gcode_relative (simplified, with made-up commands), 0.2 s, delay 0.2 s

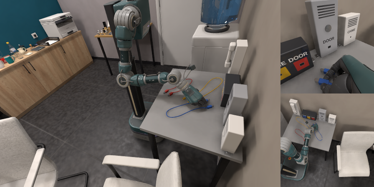R 515 -275 25, 54 36 -77, 55 -84 0, 0, tips 15 36 124, 16 57 125, 6 44 69, -10 40 61, -21 40 55. Base. Camera 473 -906 624, -38 67 -64, 92 36 -17

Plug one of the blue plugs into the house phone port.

M100 (middle) 0.1 0.2 -3.3
M100 (little) -0.4 0.8 -1.2
